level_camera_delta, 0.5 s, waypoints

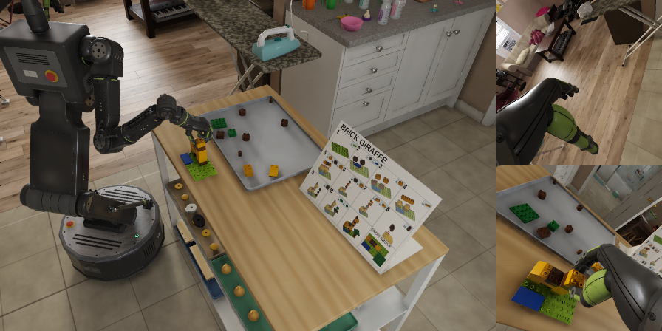R -184 948 1142, 1 100 0, 90 -1 44, 26, tips 15 26 124, 24 66 125, 7 67 125, -10 43 56, -22 41 51. L -900 735 1792, 0 100 0, -20 0 -98, 96, tips 15 12 123, 21 -106 124, 4 -106 125, -13 -107 122, -28 -104 102. Base. Camera 1070, 0 69 73, 100 0 0

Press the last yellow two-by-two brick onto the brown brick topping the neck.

R501496499500500500515t500492500i499510500m500509500r500500503l500499504 L502499500500500500500 B500500500
